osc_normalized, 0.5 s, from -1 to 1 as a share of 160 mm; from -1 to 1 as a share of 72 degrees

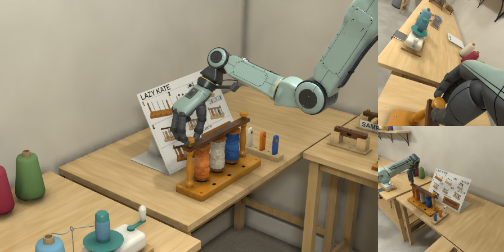R 570 248 199, -1 0 -100, 11 99 0, 20, tips 19 37 149, 31 76 150, 8 76 150, -13 49 70. Base. Camera -879 1332 1013, 74 -55 -39, -59 -80 1

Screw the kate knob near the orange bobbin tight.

[-0.001, 0.005, 0.005, -0.003, 0.002, -0.513, 0.90, 0.000, 0.000, 0.000, 0.000, 0.000, 0.000, 0.000, 0.000, 0.000, 0.000, 0.017, -0.010, 0.000, 0.000, 0.000]
